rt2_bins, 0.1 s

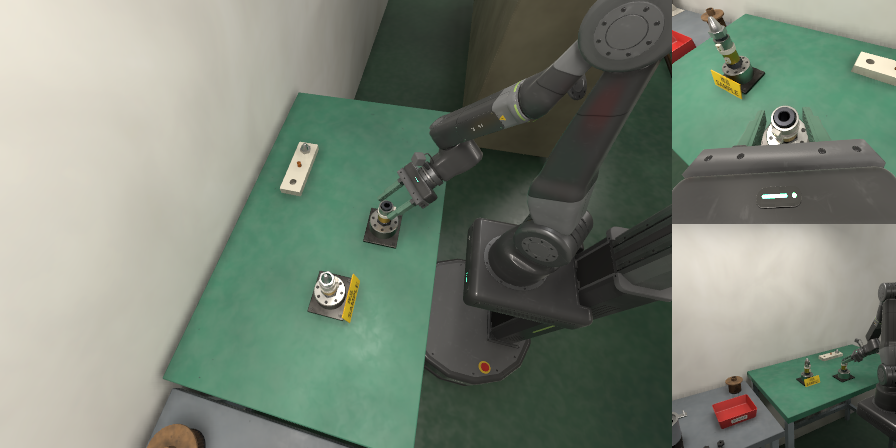R 433 -29 978, 67 47 -58, 58 -82 0, 53. Base. Camera 416 417 1683, 17 -45 -88, -96 -26 -6

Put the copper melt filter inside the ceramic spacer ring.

0 128 128 130 128 128 128 133 128 128 128
